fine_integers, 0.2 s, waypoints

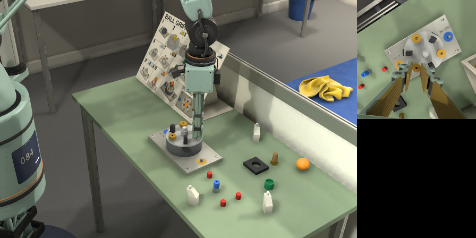R 589 261 862, 0 0 -100, -21 98 0, 23. Base. Camera 865 -923 1693, -23 80 -55, 96 28 1
58945,26089,86183,3335,-31236,-38,2305,0,0,0

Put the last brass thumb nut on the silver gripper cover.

58944,26089,85783,3333,-31253,-51,1298,3,-4,-1
